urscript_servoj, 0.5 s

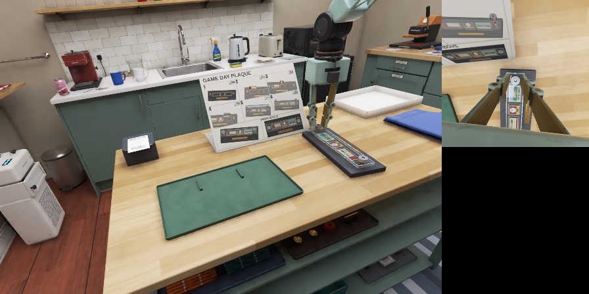R joints 0 60 74 0 46 14, 987 -4 68, 0 0 -100, -26 -97 0, 35. Torso joints 225. Camera 331 615 464, 83 -26 -50, -34 -94 -9
servoj([0.0057, 1.0472, 1.2859, 0.0048, 0.8052, 0.2518])
rq_move(204)
set_torso([0.225])

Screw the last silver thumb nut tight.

servoj([0.0053, 1.0481, 1.2837, 0.0012, 0.8081, -0.5633])
